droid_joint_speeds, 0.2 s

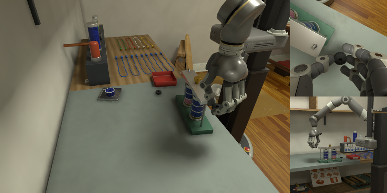R joints -60 41 -13 86 -7 64 -83, 443 486 187, -1 0 -100, -35 94 0, 25, tips 0 -21 176, 30 16 176, 0 27 180, -30 16 176. Torso joints 869. Base. Camera 781 907 548, -19 -81 -56, -97 23 -1

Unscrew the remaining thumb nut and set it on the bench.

[-0.35, 0.47, -0.40, -0.42, 0.40, 0.08, 1.85, 0.93, 0.000, 0.000, 0.000, 0.000, 0.000, 0.000, 0.000, 0.000, 0.000, 0.000, 0.000, 0.000, 0.002, 0.000, 0.000, 0.00]
